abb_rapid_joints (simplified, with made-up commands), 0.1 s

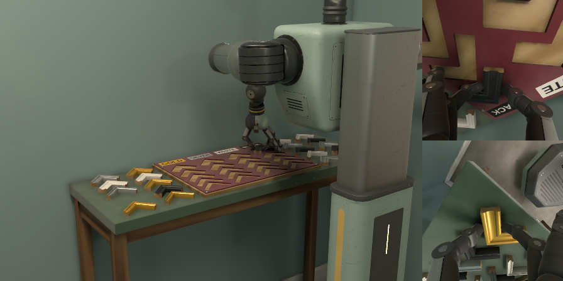R joints 103 96 -125 114 -62 -5 -29, 354 -480 22, 11 13 -99, -70 71 2, 28, tips 0 -25 145, 23 100 131, 0 21 147, -23 100 131. L joints 87 -15 -110 54 -62 5 26, 573 -168 35, 11 -16 -98, 72 70 -3, 28, tips 0 23 144, 23 -83 144, 0 -22 146, -23 -83 144. Torso joints 734. Base. Camera -981 1088 636, 80 -53 -28, -56 -83 -1
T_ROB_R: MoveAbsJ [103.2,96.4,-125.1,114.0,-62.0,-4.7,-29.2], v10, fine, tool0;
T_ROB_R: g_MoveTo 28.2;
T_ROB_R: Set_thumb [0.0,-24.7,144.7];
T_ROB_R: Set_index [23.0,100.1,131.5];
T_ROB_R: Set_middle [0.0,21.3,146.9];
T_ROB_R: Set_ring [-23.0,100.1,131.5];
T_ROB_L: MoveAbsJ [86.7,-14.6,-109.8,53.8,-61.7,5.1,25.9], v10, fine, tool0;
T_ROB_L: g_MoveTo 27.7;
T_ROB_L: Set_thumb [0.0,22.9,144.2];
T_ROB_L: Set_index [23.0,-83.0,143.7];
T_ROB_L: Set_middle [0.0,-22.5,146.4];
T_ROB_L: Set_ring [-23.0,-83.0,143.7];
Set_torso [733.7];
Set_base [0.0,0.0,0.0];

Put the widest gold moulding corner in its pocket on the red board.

T_ROB_R: g_MoveTo 12.3;
T_ROB_R: Set_thumb [0.0,-21.4,144.6];
T_ROB_R: Set_index [23.0,102.5,129.2];
T_ROB_R: Set_middle [0.0,15.3,145.9];
T_ROB_R: Set_ring [-23.0,102.5,129.2];
T_ROB_L: MoveAbsJ [86.6,-14.6,-109.8,53.7,-61.7,5.2,25.9], v10, fine, tool0;
T_ROB_L: g_MoveTo 31.3;
T_ROB_L: Set_thumb [0.0,26.4,144.2];
T_ROB_L: Set_index [23.0,-85.4,142.3];
T_ROB_L: Set_middle [0.0,-24.5,146.0];
T_ROB_L: Set_ring [-23.0,-85.4,142.3];
Set_base [0.1,0.0,0.0];
